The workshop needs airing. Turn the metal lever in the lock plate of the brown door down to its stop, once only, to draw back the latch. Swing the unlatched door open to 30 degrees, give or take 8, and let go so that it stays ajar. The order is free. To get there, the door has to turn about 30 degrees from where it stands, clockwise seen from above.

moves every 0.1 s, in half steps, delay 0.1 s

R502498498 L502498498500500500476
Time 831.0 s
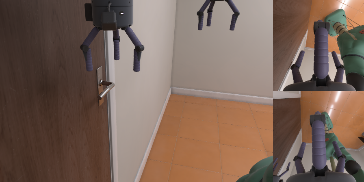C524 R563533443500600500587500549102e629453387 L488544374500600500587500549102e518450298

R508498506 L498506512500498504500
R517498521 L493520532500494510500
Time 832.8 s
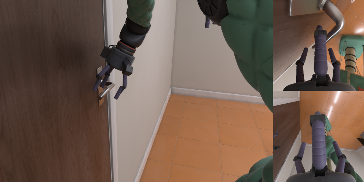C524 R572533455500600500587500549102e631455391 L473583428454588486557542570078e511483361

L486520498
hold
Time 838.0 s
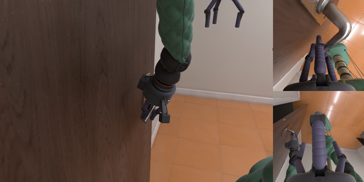C524 R572532455500600500587500549102e631456391 L512596411474589537581499559024e518472336

L605472393461520527500
L595470397463518529500
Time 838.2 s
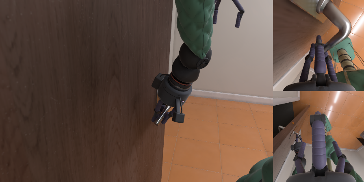C524 R572532455500600500587500549102e631456391 L521594403471591530585510552024e523468335

L583470404465516529500
L568472420471512527500
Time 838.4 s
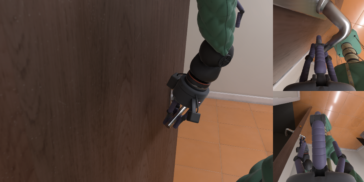C524 R572532454500600500587500549102e631456391 L529592394465591523587522545024e529464335

L554478436477508521500
L539484453484504516500
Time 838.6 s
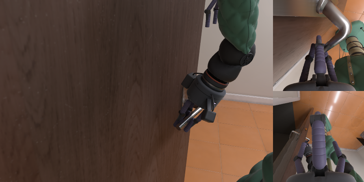C524 R572532454500600500587500549102e631456391 L535590387459590517587532537024e534462335

L527488467490500512500
L517492480
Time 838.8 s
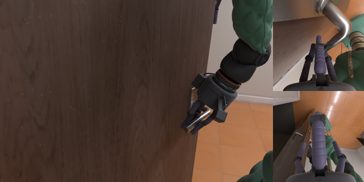C524 R572532455500600500587500549102e631456391 L538588383456588514587538533023e538461335

R502498498
L504496494498494502500
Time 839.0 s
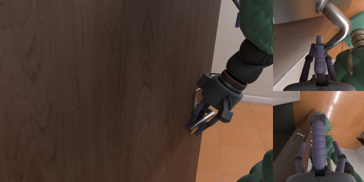C524 R572532455500600500587500549102e631456391 L539588381454588513586541531023e540461335

hold
hold
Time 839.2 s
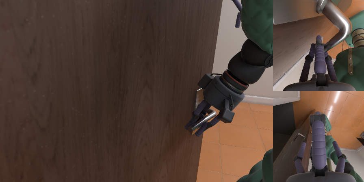C524 R572532455500600500587500549102e631456391 L540588381454588513586541530023e540461335

hold
L504494496500494502540
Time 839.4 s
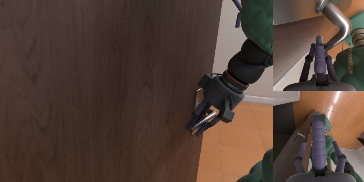C524 R572532455500600500587500549102e631456391 L540588381454588513586541530023e540461335

L504492496500494502540
L506490496500494500540
L506488496500494500540
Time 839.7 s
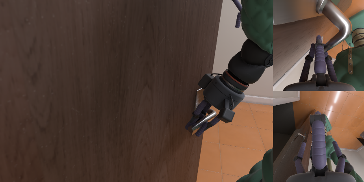C524 R572532455500600500587500549102e631456391 L540588381453588513586541530024e540461335

L508484494500496500533
L512472492
